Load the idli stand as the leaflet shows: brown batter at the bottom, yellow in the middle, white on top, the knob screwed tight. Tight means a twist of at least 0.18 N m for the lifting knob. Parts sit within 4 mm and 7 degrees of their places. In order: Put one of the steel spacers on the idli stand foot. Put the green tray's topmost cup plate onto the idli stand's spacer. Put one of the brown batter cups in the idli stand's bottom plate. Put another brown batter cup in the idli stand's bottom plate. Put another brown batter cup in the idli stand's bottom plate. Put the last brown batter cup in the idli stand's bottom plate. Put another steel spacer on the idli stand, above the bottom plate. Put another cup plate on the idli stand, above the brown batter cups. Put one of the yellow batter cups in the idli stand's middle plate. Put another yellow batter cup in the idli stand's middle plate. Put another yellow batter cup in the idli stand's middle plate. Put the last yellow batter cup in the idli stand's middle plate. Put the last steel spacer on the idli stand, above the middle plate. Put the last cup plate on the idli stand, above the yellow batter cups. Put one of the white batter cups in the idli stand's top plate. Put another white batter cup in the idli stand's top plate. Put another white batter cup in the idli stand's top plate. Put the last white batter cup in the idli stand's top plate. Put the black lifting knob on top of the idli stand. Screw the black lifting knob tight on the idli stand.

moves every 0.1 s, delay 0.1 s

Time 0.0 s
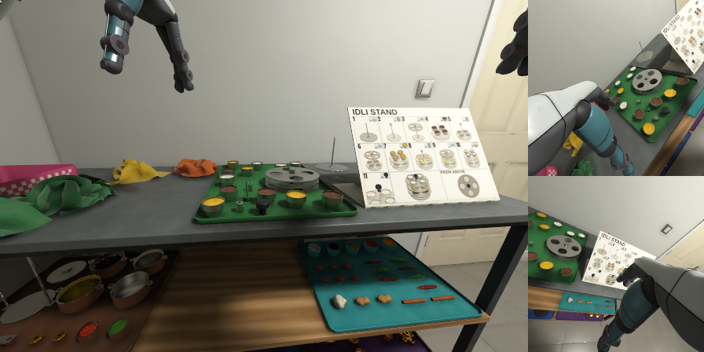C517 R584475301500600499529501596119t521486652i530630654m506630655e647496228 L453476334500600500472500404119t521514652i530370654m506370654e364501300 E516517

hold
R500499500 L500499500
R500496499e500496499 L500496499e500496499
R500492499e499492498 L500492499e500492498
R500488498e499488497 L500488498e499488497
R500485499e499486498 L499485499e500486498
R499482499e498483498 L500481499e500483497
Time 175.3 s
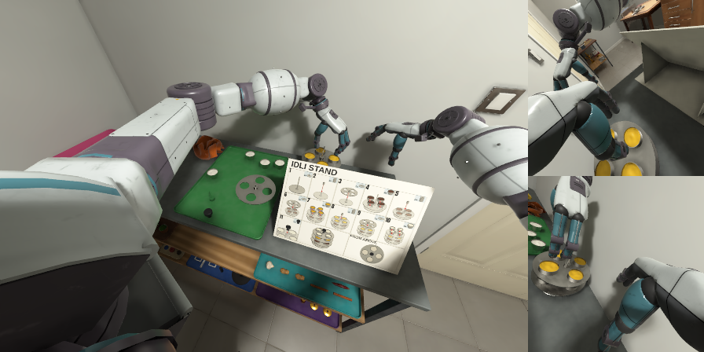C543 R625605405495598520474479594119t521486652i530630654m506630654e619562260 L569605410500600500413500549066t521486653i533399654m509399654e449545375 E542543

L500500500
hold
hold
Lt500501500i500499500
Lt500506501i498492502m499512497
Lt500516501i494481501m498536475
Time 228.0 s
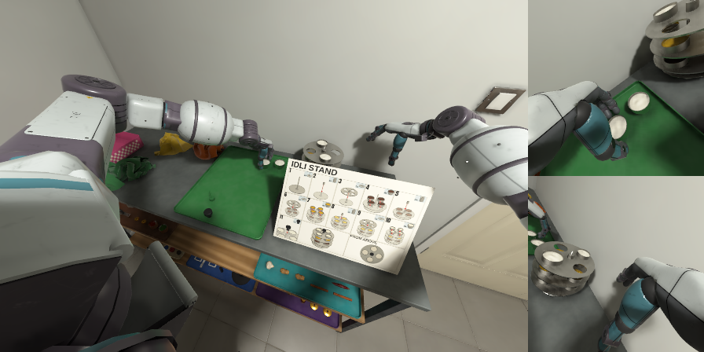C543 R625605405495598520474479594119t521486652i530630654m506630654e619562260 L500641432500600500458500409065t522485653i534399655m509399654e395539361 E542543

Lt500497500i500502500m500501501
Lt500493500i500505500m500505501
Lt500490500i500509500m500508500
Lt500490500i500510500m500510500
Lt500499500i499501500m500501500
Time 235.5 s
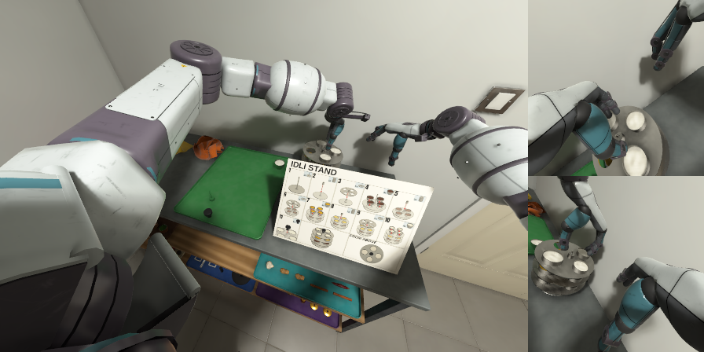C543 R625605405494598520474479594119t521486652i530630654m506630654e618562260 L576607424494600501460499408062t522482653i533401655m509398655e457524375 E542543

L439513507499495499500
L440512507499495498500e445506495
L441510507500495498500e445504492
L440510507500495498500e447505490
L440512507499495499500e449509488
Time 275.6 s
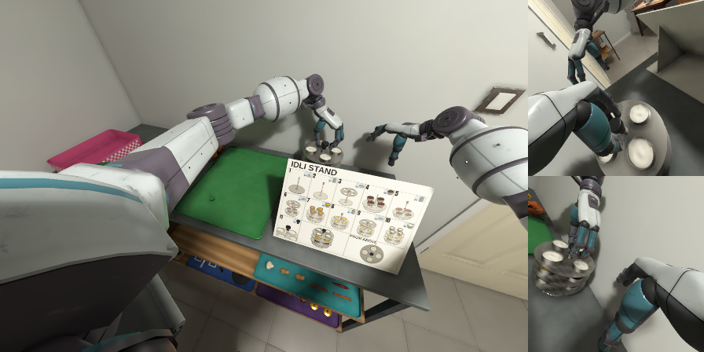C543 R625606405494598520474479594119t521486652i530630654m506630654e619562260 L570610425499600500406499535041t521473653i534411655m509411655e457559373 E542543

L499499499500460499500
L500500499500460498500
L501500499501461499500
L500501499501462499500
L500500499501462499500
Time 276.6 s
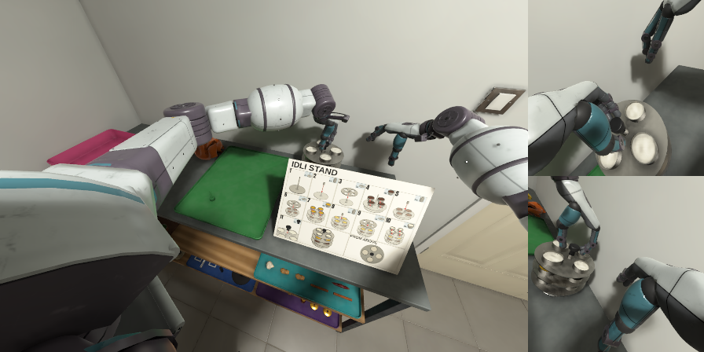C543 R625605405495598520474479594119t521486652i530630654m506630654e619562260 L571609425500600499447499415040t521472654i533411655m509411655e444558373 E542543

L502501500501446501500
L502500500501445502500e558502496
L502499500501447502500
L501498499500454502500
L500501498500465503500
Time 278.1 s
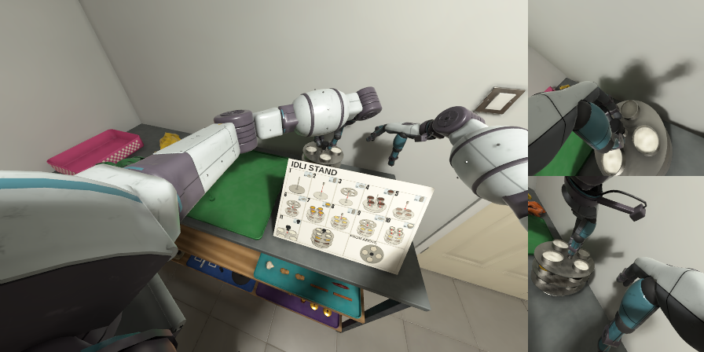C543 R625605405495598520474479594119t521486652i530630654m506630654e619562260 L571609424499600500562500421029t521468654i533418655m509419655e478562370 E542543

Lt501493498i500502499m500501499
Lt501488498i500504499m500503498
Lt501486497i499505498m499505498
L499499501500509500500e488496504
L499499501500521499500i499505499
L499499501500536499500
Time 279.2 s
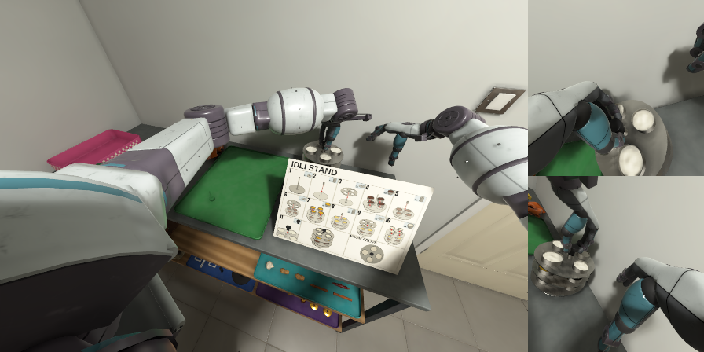C543 R625605405495598520474479594119t521486652i530630654m506630654e619562260 L571610424498600500485500401025t522466653i533420655m508421654e454559373 E542543

L498499501499547498500
L498498502499543498500e478492500
L499499502499540498500
L499498502499539498500t499490498i499507498
L499498501499538498500
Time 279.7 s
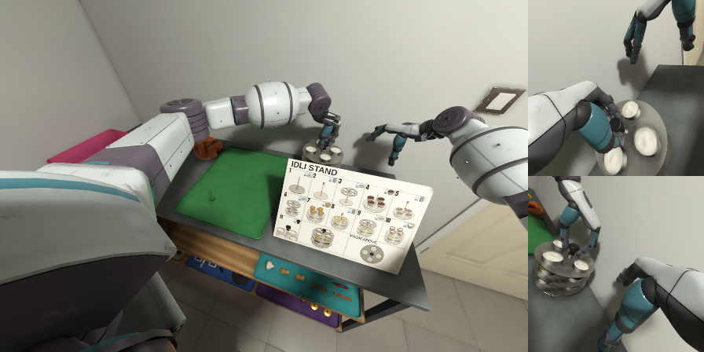C543 R625605405495598520474479594119t521486652i530630654m506630654e619562260 L571609424498600500419499441025t523465653i534419655m508420654e441555374 E542543

L499499501499538499500
L499498501500539499500
L499498502500540499500
L500499502499541500500t498491498m501505498e537502499
L500499501499539500500
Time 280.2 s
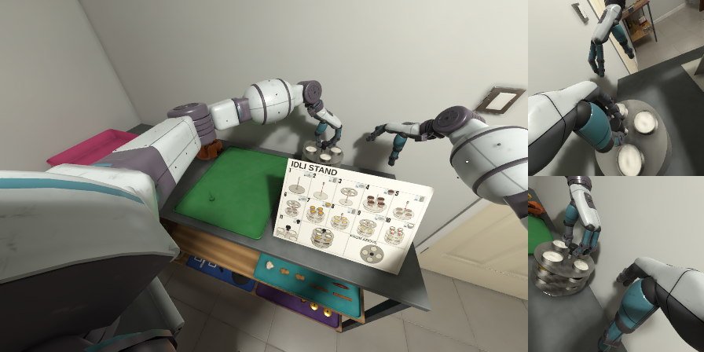C543 R625605405495598520474479594119t521486652i530630654m506630654e619562260 L570609425500600501400500504025t522465653i534418655m508420654e447559373 E542543

L500498501500534500500
L499498501500522500500
L499498501
hold
hold
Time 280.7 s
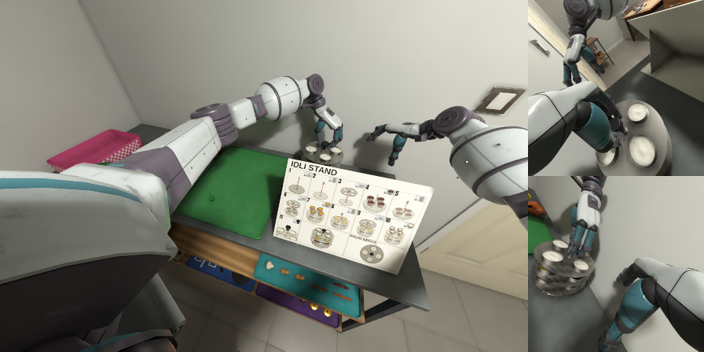C543 R625605405494598520474479594119t521486652i530630654m506630654e619562260 L570610425500600500413500549025t521465653i534418655m509419654e462559373 E542543

hold
Lt499495499i499504499m500503499
Lt500499500i500501500m500501500
Lt500501500i500499500m500499500
hold
Lt500501500i500499500m500499500
Lt500502500
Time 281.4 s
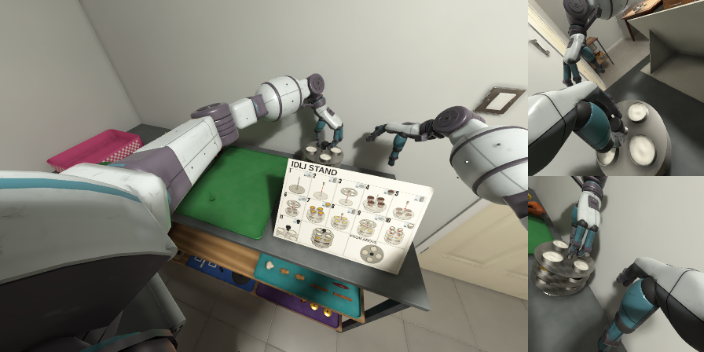C543 R625605405495598520474479594119t521486652i530630654m506630654e619562260 L571609425500600500413500549029t521466653i534416655m509417655e463559373 E542543

Lt500505500i499496499m500496499
Lt500506500i499494499m500494499
Lt500505500m500494499
Li500498500m500497500
L500500500500495500500i500501500m500500501
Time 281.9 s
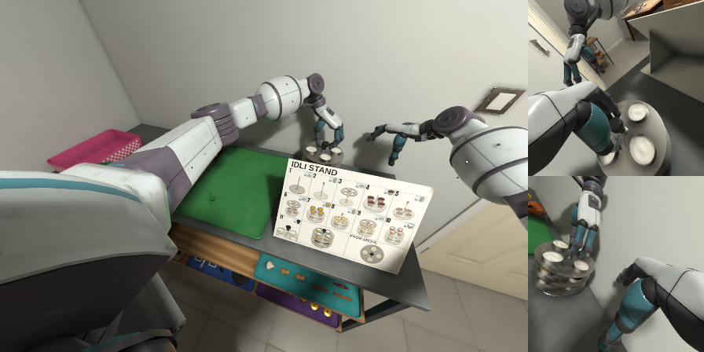C543 R625605405495598520474479594119t521486652i530630654m506630654e619562260 L571609425500600500413500549041t521472653i533410654m509410654e463559373 E542543

L500500500500483500500
L500500500500471500500e464499502
L499500500500463500500
L499498499500460499500
L499500498500460499500
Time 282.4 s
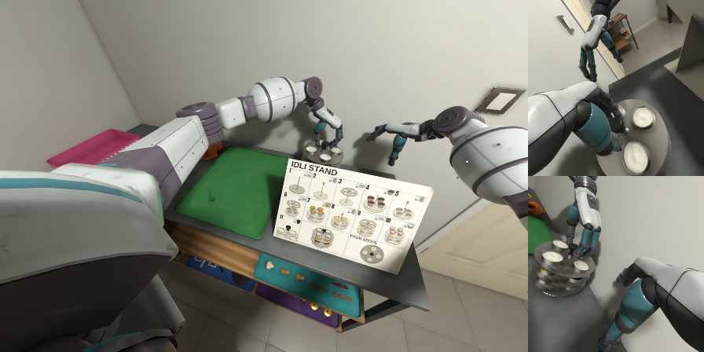C543 R625605405495598520474479594119t521486652i530630654m506630654e619562260 L571609425498600500400499510041t521472653i533411654m509411655e452558373 E542543

L500500499500461499500
L501500499501462499500
L501499499501462499500
L501499499501462499500
L501500500501461500500
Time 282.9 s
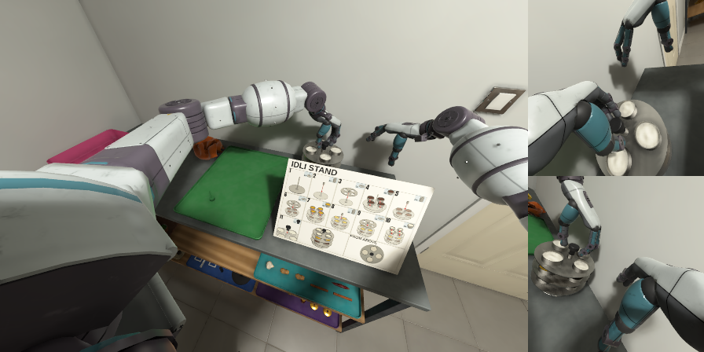C543 R625605405494598520474479594119t521486652i530630654m506630654e619562260 L570609425500600499416499446041t521472653i533411654m509411655e440556373 E542543

L501500500501458500500
L501500499501455500500
L501501499501451501500
L502501500500447501500e546503500
L502500500500445502500
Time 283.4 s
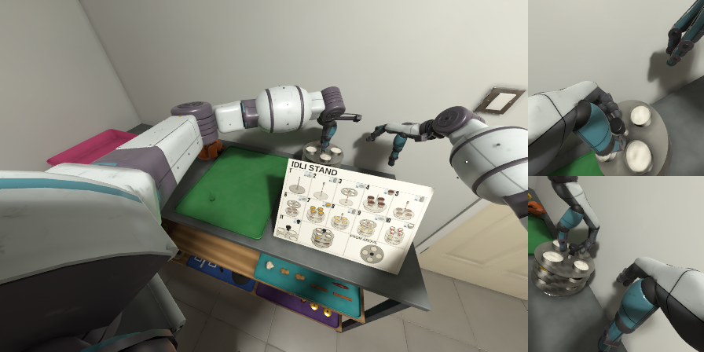C543 R625605405495598520474479594119t521486652i530630654m506630654e619562260 L571610425501600499477499403041t521472653i533411654m509411655e448558374 E542543

L502499500501444502500
L502500499501450502500e558503493
L501500499500458502500
L500499500500472503500
hold
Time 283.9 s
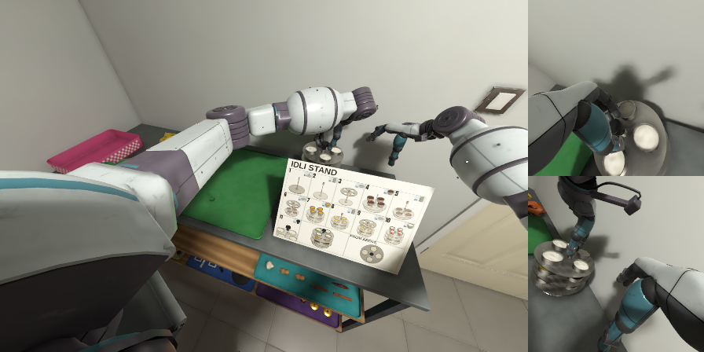C543 R625605405495598520474479594119t521486652i530630654m506630654e619562260 L571609425502600499557498418041t521472653i533411654m509411655e473559371 E542543

L500499500501496502500
hold
hold
Lt501498500i500501500m500503499
Lt501494500i500504500m500506499
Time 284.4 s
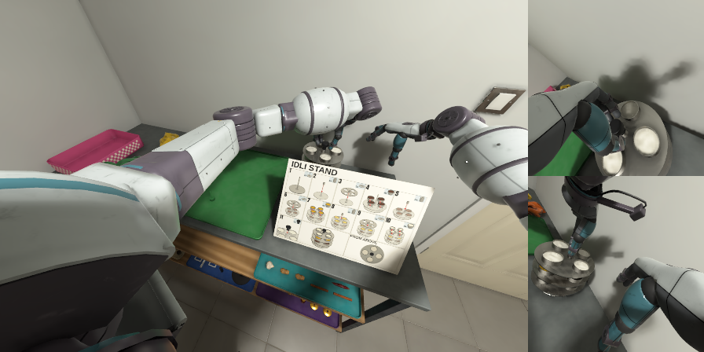C543 R625605405495598520474479594119t521486652i530630654m506630654e619562260 L571609425500600500563500422041t521472653i533411654m509411655e478560370 E542543

Lt500491500i500508500m500509500
Lt500496500i500510500m500504500
Lt500502500i500504500m500504500
Li500504500m500501500
Lt500495499i500500499m500502500
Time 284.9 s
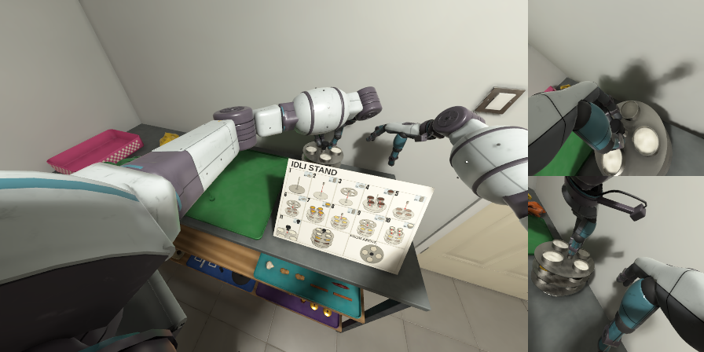C543 R625605405495598520474479594119t521486652i530630654m506630654e619562260 L571609425500600500563500422029t521469654i534419655m509419654e478560370 E542543

Lt501489498i500502499m499503499
Lt501485497i499504499m499505498
Lt501489498m500504499
L499500501500503500500t501489498m500504499
L499500501500514500500t501491498
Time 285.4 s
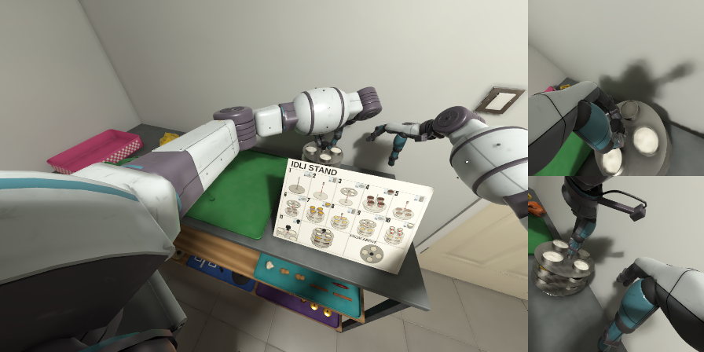C543 R625605405495598520474479594119t521486652i530630654m506630654e619562260 L571609425500600500562501422026t521467653i533420654m509420654e478560370 E542543

L499500500500528500500t500492498i500503499m500502499
L498500501500541499500t500491498m500503499e453494509
L498500501500550499500t500490498i500504499
L498500501499555499500t501489497m500504498
L498500500499555499500i499505499e445495503
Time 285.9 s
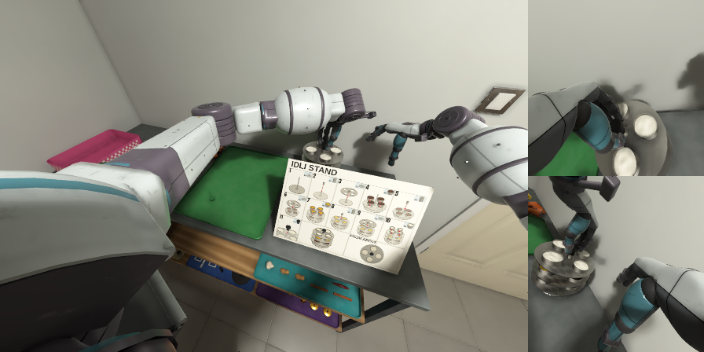C543 R625605405495598520474479594119t521486652i530630654m506630654e619562260 L571609425499600500506500400026t522467653i534420654m509421654e462558373 E542543

L498500501500553499500
L498500501500550498500t499490498e461490500
L498499501499546498500
L498499501499541498500
L498500501499539498500e490499500
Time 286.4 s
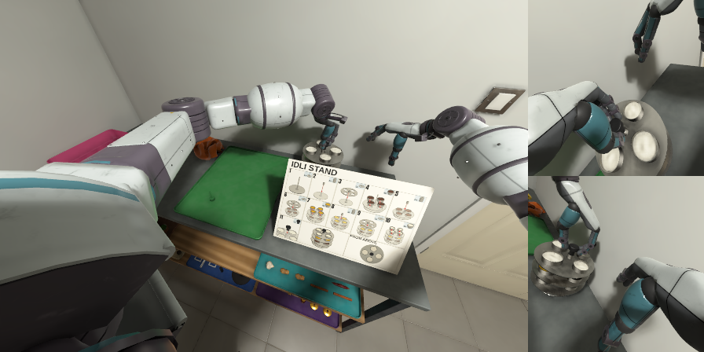C543 R626605405495598520474479594119t521486652i530630654m506630654e619562260 L571610424498600501428499430025t523466653i534419655m509420654e442555374 E542543

L499499502499538499500
L499499502499537499500
L499499502499537499500
L499499502499538499500
L499499502500540499500
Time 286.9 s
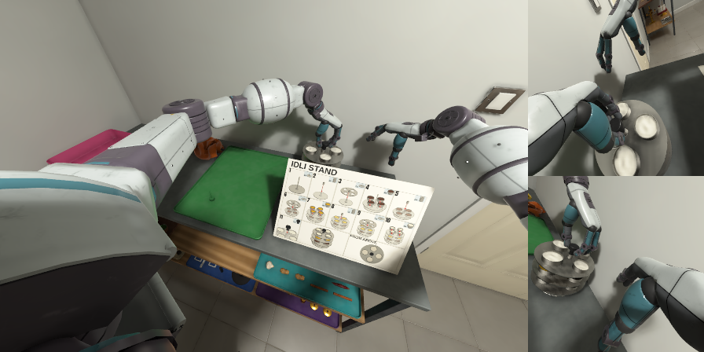C543 R625605405495598520474479594119t521486652i530630654m506630654e619562260 L571609425499600500401499488025t523465653i534419655m509420654e443556374 E542543

L499499501500540500500t498492498i499507498
L499499501500538500500
L500499501499531501500
L500499501499518501500
L499499501
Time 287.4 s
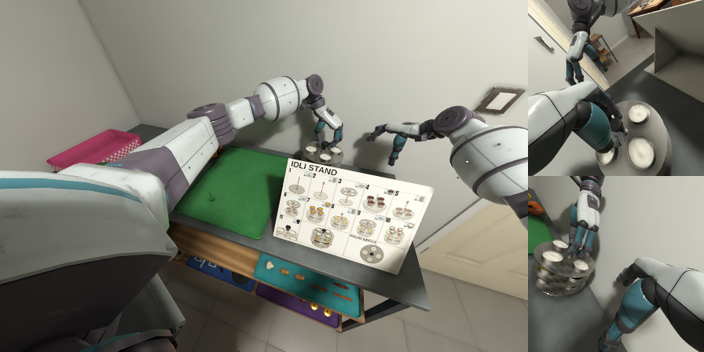C543 R625605405495598520474479594119t521486652i530630654m506630654e619562260 L571609425500600500412500547025t522465653i534419655m509419654e460559373 E542543

L498499501500501500500
hold
L499499501
Lt499497499i499503499m500502499
Lt500501500i500499500m500499500
hold
Lt500501500
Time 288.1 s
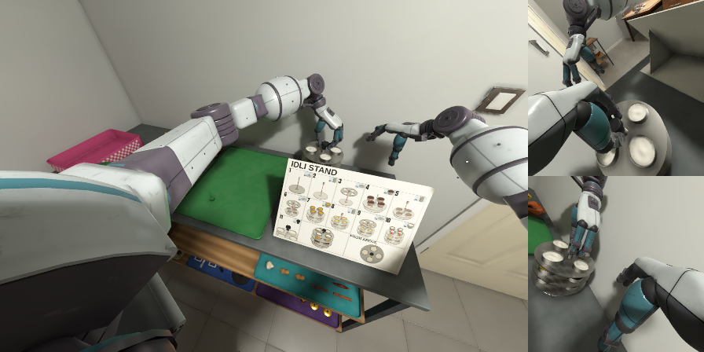C543 R625605405495598520474479594119t521486652i530630654m506630654e619562260 L571609425500600500413500549027t522466653i534418655m509418654e462559373 E542543

Lt500501500i500500499m500500499
Lt500503500i500499500m500499500
Lt500506500i500494500m500494500
Li499494500m500493500
Li499496500m500495500
Lm500499500
